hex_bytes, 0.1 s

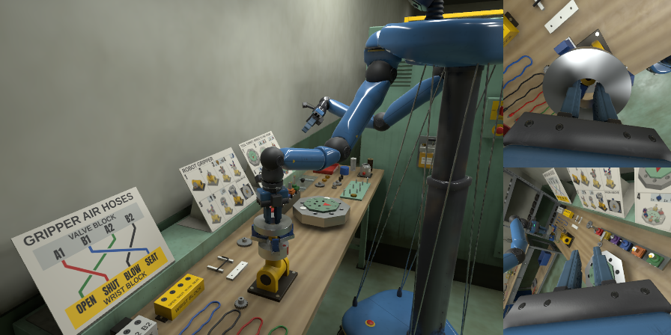R 279 327 1768, -58 51 -64, -30 59 75, 22. L 57 505 1024, 0 100 2, 96 -1 29, 24. Base. Camera 1542, -1 29 96, 100 3 0

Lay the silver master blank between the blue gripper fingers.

800800800800800800C2D800800800800800800A17800800800
